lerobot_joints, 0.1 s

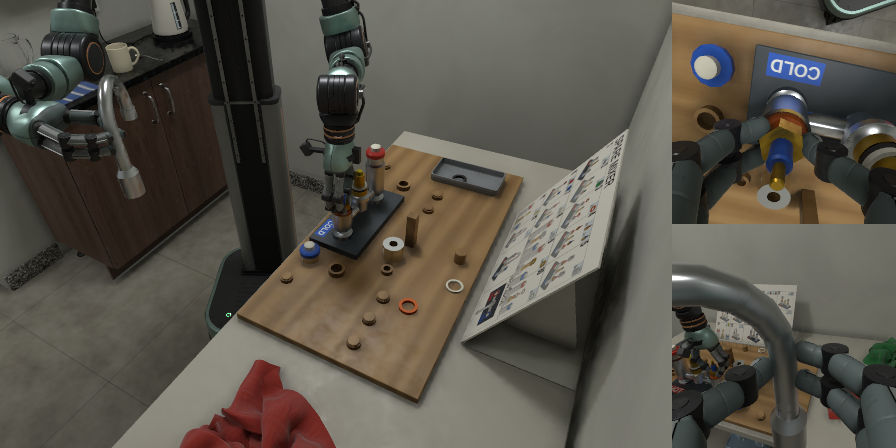R joints 30 3 74 81 -85 14, 605 -32 368, 14 97 -17, 99 -15 0, 13, tips 0 -15 144, 12 15 145, -12 14 145. L joints 0 14 102 13 -97 -18, 433 309 116, 7 1 -100, -93 35 -6, 20, tips 0 19 145, 12 -18 146, -12 -19 146. Torso joints 930. Base. Camera 1230 348 717, -77 -5 -64, -4 100 -3
{"right_j1.pos": 29.7, "right_j2.pos": 3.0, "right_j3.pos": 73.6, "right_j4.pos": 81.2, "right_j5.pos": -85.1, "right_j6.pos": 14.2, "right_grip.pos": 10, "right_thumb_x.pos": 0.0, "right_thumb_y.pos": -15.1, "right_thumb_z.pos": 143.6, "right_index_x.pos": 11.5, "right_index_y.pos": 14.6, "right_index_z.pos": 145.4, "right_middle_x.pos": -11.5, "right_middle_y.pos": 14.5, "right_middle_z.pos": 145.4, "left_j1.pos": -0.1, "left_j2.pos": 13.9, "left_j3.pos": 101.6, "left_j4.pos": 13.3, "left_j5.pos": -97.2, "left_j6.pos": -17.9, "left_grip.pos": 16, "left_thumb_x.pos": 0.0, "left_thumb_y.pos": 19.0, "left_thumb_z.pos": 144.6, "left_index_x.pos": 11.5, "left_index_y.pos": -18.0, "left_index_z.pos": 145.6, "left_middle_x.pos": -11.5, "left_middle_y.pos": -18.9, "left_middle_z.pos": 146.5, "t1.pos": 929.9, "forward.pos": 0.0, "left.pos": 0.0, "turn_left.pos": 0.0}

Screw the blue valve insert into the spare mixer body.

{"right_j1.pos": 29.8, "right_j2.pos": 3.0, "right_j3.pos": 73.5, "right_j4.pos": 81.2, "right_j5.pos": -85.1, "right_j6.pos": 14.3, "right_grip.pos": 0, "right_thumb_x.pos": 0.0, "right_thumb_y.pos": 16.3, "right_thumb_z.pos": 125.4, "right_index_x.pos": 11.5, "right_index_y.pos": -14.4, "right_index_z.pos": 129.9, "right_middle_x.pos": -11.5, "right_middle_y.pos": -15.4, "right_middle_z.pos": 129.4, "left_j1.pos": 0.4, "left_j2.pos": 15.2, "left_j3.pos": 100.9, "left_j4.pos": 16.2, "left_j5.pos": -97.1, "left_j6.pos": -42.9, "left_grip.pos": 5, "left_thumb_x.pos": 0.0, "left_thumb_y.pos": -17.7, "left_thumb_z.pos": 121.7, "left_index_x.pos": 11.5, "left_index_y.pos": 8.3, "left_index_z.pos": 133.2, "left_middle_x.pos": -11.5, "left_middle_y.pos": 13.2, "left_middle_z.pos": 130.5, "t1.pos": 930.1, "forward.pos": 0.1, "left.pos": 0.0, "turn_left.pos": 0.0}
